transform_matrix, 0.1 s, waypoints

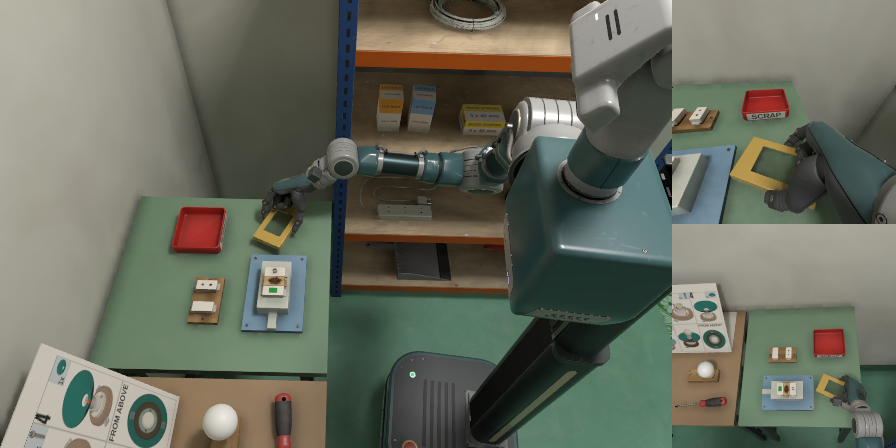R 535 -229 30, 17 53 -83, 95 -32 -1, 45, tips 15 7 124, 15 88 125, 6 45 63, -10 43 56, -22 42 51. Camera 332 455 992, 6 -58 -81, -99 -13 2
matrix: 0.274 0.946 0.174 0.535 0.784 -0.324 0.530 -0.229 0.557 -0.009 -0.830 0.030; gripper: 0.045; thumb: 0.015 0.007 0.124; index: 0.015 0.088 0.125; middle: 0.006 0.045 0.063; ring: -0.010 0.043 0.056; little: -0.022 0.042 0.051

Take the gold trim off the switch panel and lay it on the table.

matrix: 0.275 0.946 0.172 0.534 0.788 -0.324 0.523 -0.230 0.550 -0.008 -0.835 0.013; gripper: 0.029; thumb: 0.016 0.035 0.121; index: 0.017 0.058 0.122; middle: 0.006 0.044 0.064; little: -0.021 0.042 0.051
